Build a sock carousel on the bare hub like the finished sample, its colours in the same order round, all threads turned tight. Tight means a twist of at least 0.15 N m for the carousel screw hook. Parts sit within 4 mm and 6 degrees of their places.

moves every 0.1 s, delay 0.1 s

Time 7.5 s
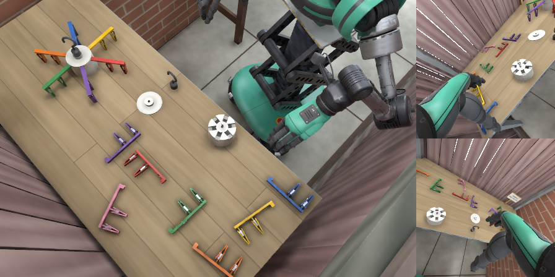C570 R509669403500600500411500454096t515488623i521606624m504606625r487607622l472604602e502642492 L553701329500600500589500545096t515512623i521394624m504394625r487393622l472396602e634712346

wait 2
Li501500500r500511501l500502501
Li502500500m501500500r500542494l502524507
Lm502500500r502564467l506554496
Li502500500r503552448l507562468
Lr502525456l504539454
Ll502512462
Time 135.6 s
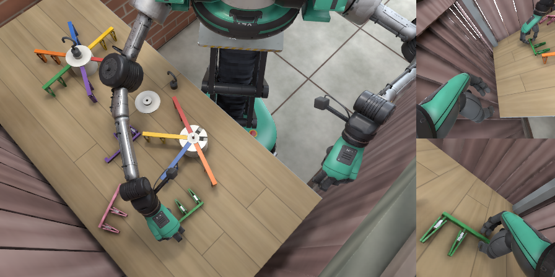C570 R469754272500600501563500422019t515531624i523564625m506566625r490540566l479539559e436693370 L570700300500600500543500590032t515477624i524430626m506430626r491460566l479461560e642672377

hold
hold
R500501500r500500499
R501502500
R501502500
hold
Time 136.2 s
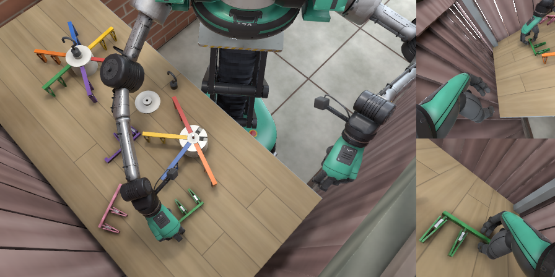C570 R470755272500600500563500422023t515528624i524565625m506565625r490540566l478539560e437693370 L570700300500600500543500590032t515477624i524430626m506430626r491460566l479461560e642672377

hold
hold
Rt501514499i498495500m498494501
hold
Rt501513499i498495500m498493500
Rt501506499i499495500
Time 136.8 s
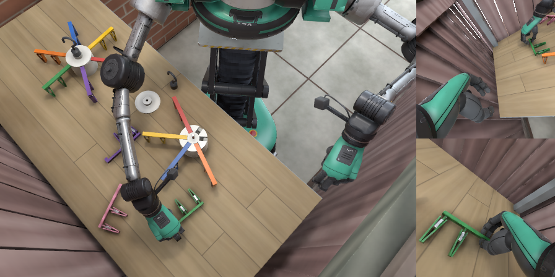C570 R470755272500600500563500422007t516539624i522561625m504561626r490540566l478539560e437693370 L570700300500600500543500590032t515477624i524430626m506430626r491460566l479461560e642672377

Rt501507498m500495498
Rt501509497i499494499m501493497
Rt501512496i499494499m501491496
Rt501515495i499493499m501490496
Rt501517494i500491498m500490496
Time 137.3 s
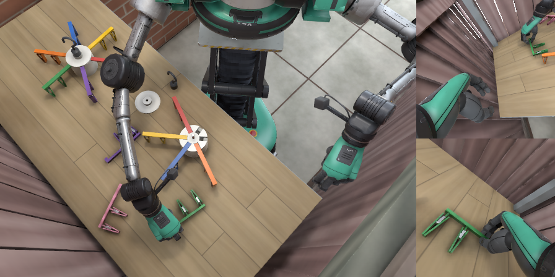C570 R470755272500600500563500422003t516540624i521559626m504558626r490540566l478539560e437693370 L570700300500600500543500590032t515477624i524430626m506430626r491460566l479461560e642672377

Rt501519492i500490496m500490495
hold
hold
R500484500t498503498m501499499e493491499 L479500497509491503500e484502477
R501468502499500500500t498505498 L458500495518481505500e465505456
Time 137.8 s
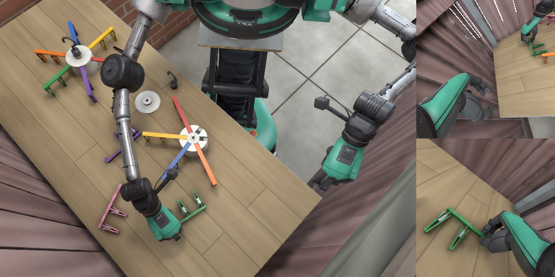C570 R470755272500600501563500422002t516541624i521559626m503557626r490540566l478539560e437693370 L569700300500600501542499591032t515477624i524430626m506430626r491460566l479461560e642672377

R501456510494499497500t498508497 L445500493523476506500
R504454521488497493500t499513495m501497498 L445501493523476506500
R507449531481496490500t501518493m501495498 L446500494522476506500
R511447538477495488500t502521492m500493498 L448500496522476505500
R512448541476495488500 L449501496523476506500
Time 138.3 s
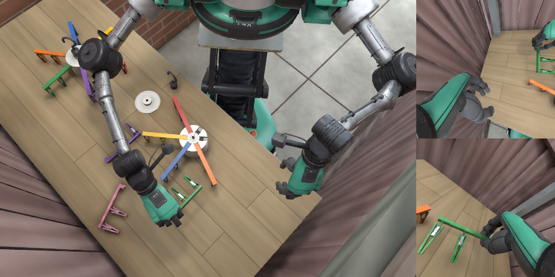C570 R473731280510597480565478427004t514540624i521557625m505559626r490540566l478539560e421691381 L541700297481591537504463593032t515477624i524430626m506430626r491460566l479461560e619674355

R513449540476495487500 L449502495523476506500
R513450538476494487500e472487545 L448503495522476506500
R511454535477495488500 L448504497521477506500
R507470523485497492500t499503499m500494498 L450509503518479505500e460501494
Rt500505499m500492496 L455514510515484504500e468505498
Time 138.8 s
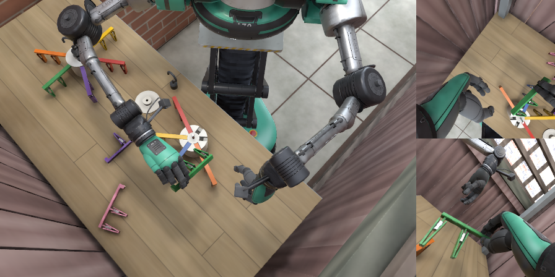C570 R479706298531577444561439450003t514542623i521559626m504560627r490540566l478539560e405686406 L514701297453568556476429566032t515477624i524430626m506430626r491460566l479461560e591674344

Rt500507498m500490495 L472511508508491503500e483505500
R501499499t502513496m500490495
Rt503518493m500490495 L501500500500499500500
Rt504523490
hold
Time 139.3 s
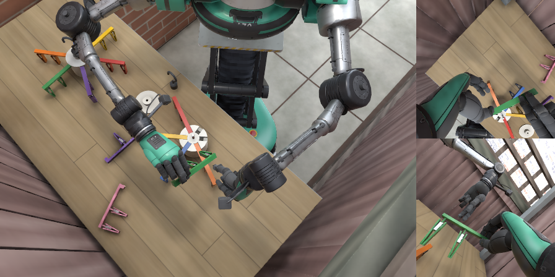C570 R480705298533575443560437451003t514538625i521556625m503556625r490540566l478539560e404685408 L504704299444560557470421554032t515477624i524430626m506430626r491460566l479461560e583675344

Rt500506498m502501501 L499500501499500500500
Rt499508498 L493501506496501499500
Rt500511497m502502502 L488501513492501497500
Rt501516494m502499500 L485500517489501497500
Rt503520492m501496498 L485500517490501497500
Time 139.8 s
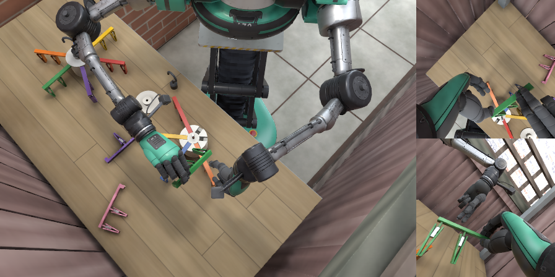C570 R480705298533575443560437451004t514539625i521556625m505560627r490540566l478539560e404685408 L500705303446566553469427560032t515477624i524430626m506430626r491460566l479461560e583676344

Rt504522490m500493496 L487504514494501498500
L489508510498500499500
L493508506
Rt500502500 L495505504
L498502503
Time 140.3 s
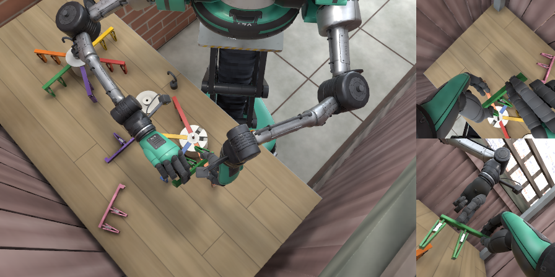C570 R480705298533575443560437451003t514543623i521559626m505561627r490540566l478539560e404685408 L495708308448571548468432566032t515477624i524430626m506430626r491460566l479461560e583678345

Rt501504499
Rt502510497
Rt504516494
Rt504519491 L500501500499499500500
L500502502497496503500
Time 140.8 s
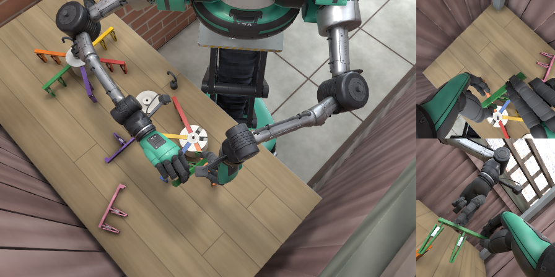C570 R480705299533575443560437451004t514539625i521556625m505558625r490540566l478539560e404685408 L495708309448571548468432566032t515477624i524430626m506430626r491460566l479461560e583679345

L499504504494492506500
Rt500504500 L499504505493490508500
Rt500506500 L499504506493490508500
Rt501510499 L499502504496494506500
Rt502515497
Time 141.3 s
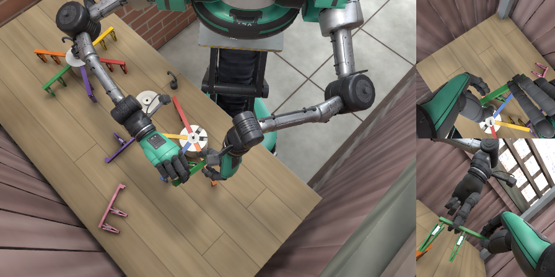C570 R480705299533575443560437451004t514537625i521556625m505558625r490540566l478539560e404685408 L494710310435569532465435568032t515477624i524430626m506430626r491460566l479461560e590684347

Rt504521493
Rt504524490 L500500500500500500500
hold
L502499499
Rt499502498 L504499497
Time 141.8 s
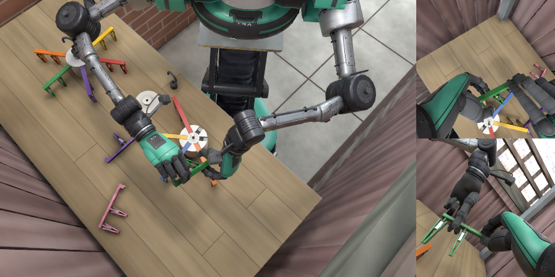C570 R480705299533575443560437451003t515542624i521560626m505560626r490540566l478539560e404685408 L493710310434568531466435568032t515477624i524430626m506430626r491460566l479461560e591685348

Rt499502496
hold
Rt501510494 L500499500
Rt503516493
Rt503518493
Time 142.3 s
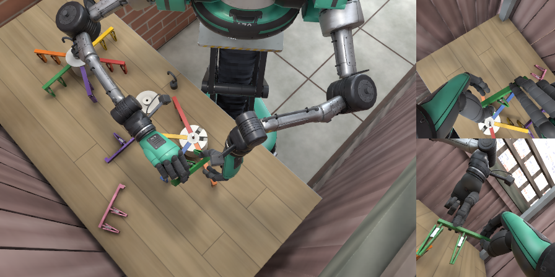C570 R480705299533575443560437451004t514537623i521555625m505557625r490540566l478539560e404685408 L494710309434568532466435568032t515477624i524430626m506430626r491460566l479461560e592685348

hold
Lt502488500i498505500m498506501
hold
Li498505500m498507500
Li499506500m500508499
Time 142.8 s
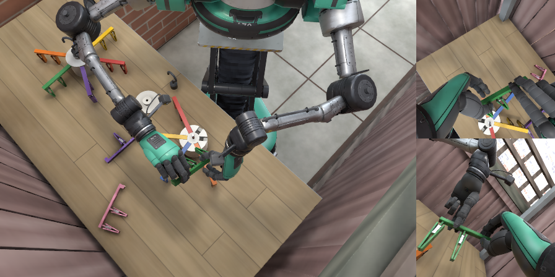C570 R480705299533575443560437451003t514539622i521557625m505558625r490540566l478539560e404685408 L494710309434568532466435568018t516467624i522434626m504435627r491460566l479461560e592685348

Lt500498500i499506500m500506499
Li500506500m500506499
Lt499496500m500508498
Lt499493499i500503499m500509496
Lt499490498i500504498m501509495
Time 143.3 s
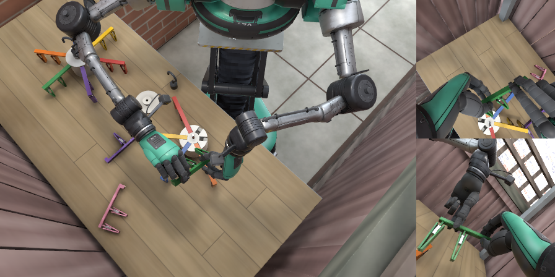C570 R480705299533575443560437451003t514539622i521557625m505558625r490540566l478539560e404685408 L494710309434568532466435568012t516468625i521441626m504441626r491460566l479461560e592685348

Lt500487496i500504498
Lt500487496i500504498
hold
hold
Rt501508497i500496499m500497499
Rt499500500i500499500m500499500
